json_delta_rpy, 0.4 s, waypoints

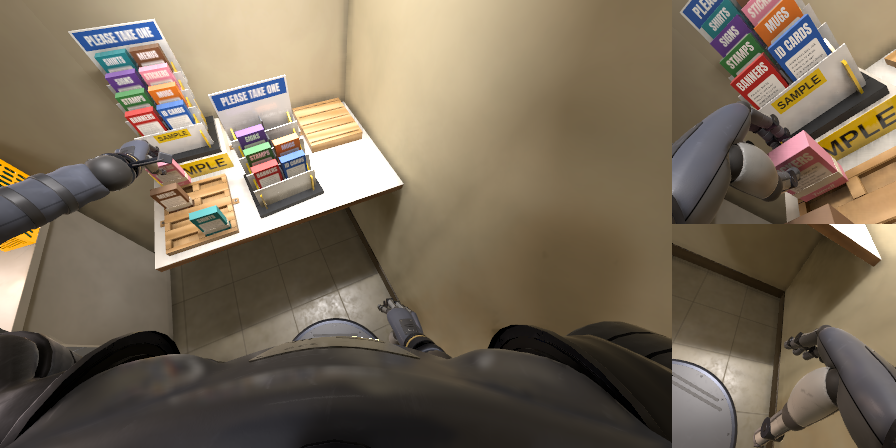R 174 -142 751, -6 11 -99, 100 8 -5, 96, tips 15 -12 123, 21 106 124, 4 106 125, -13 107 122, -28 104 102. L 610 516 942, 35 14 -93, -86 -35 -37, 22, tips 15 -28 124, 23 -64 125, 6 -65 125, -10 -40 61, -21 -40 55. Base. Camera 117 0 1436, 50 -1 -87, -2 -100 0

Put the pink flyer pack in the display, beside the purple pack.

{"right": {"position": {"x": 0.0, "y": -0.4, "z": -0.1}, "index": {"index_x": 0.0, "index_y": -0.1, "index_z": 0.0}, "ring": {"ring_x": 0.0, "ring_y": -0.1, "ring_z": 0.0}}, "left": {"position": {"x": 9.7, "y": -50.4, "z": 86.1}, "rotation": {"roll": 0.0, "pitch": 0.7, "yaw": 0.5}, "grip": 0.07, "thumb": {"thumb_x": 1.1, "thumb_y": -13.2, "thumb_z": -3.6}, "index": {"index_x": -0.9, "index_y": 7.0, "index_z": -1.8}, "middle": {"middle_x": -0.3, "middle_y": 5.9, "middle_z": -1.9}, "ring": {"ring_x": 0.1, "ring_y": -0.8, "ring_z": -3.3}, "little": {"little_x": -0.3, "little_y": -0.7, "little_z": -3.0}}, "base": {"forward": -0.2, "left": 0.0, "turn_left": 0.0}}
